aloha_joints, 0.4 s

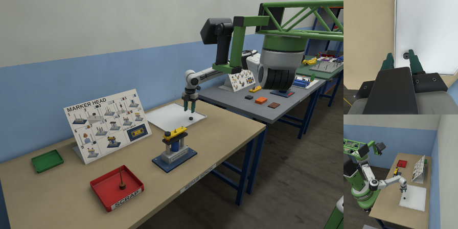R joints 43 89 -110 106 84 -71 -49, 849 5 910, -1 1 -100, 92 39 0, 42. Torso joints 464. Base. Camera -83 773 1484, 74 -50 -45, -56 -83 0
[0.759, 1.557, -1.926, 1.855, 1.461, -1.231, -0.859, 0.45, 0.464, 0.000, 0.000, 0.000]

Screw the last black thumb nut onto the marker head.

[0.736, 1.489, -2.004, 1.630, 1.457, -1.142, -1.381, 0.45, 0.463, 0.000, 0.000, 0.000]
